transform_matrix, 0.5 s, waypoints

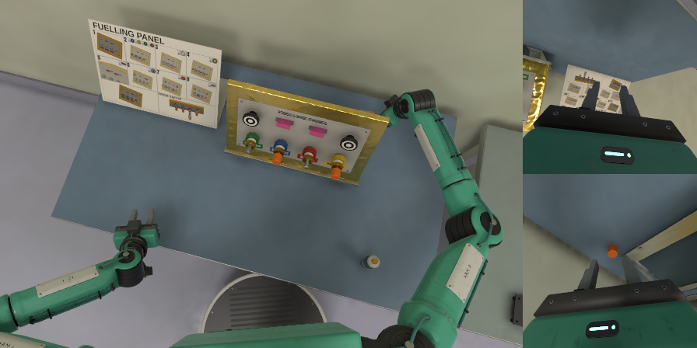R 740 -449 95, 28 12 -95, -60 80 -7, 44. L 460 321 162, 77 0 -64, 0 100 1, 38. Base. Camera 239 -5 1324, 26 -2 -97, -8 -100 0
right matrix: -0.751 -0.598 0.279 0.740 -0.590 0.798 0.124 -0.449 -0.297 -0.072 -0.952 0.095; gripper: 0.044
left matrix: -0.642 0.004 0.766 0.460 0.008 1.000 0.002 0.321 -0.766 0.007 -0.642 0.162; gripper: 0.038
base: 0.000 0.000 0.000

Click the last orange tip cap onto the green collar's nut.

right matrix: -0.732 -0.656 0.185 0.759 -0.636 0.755 0.160 -0.433 -0.244 0.000 -0.970 0.060
left matrix: -0.642 0.004 0.767 0.459 0.008 1.000 0.001 0.321 -0.767 0.007 -0.642 0.162
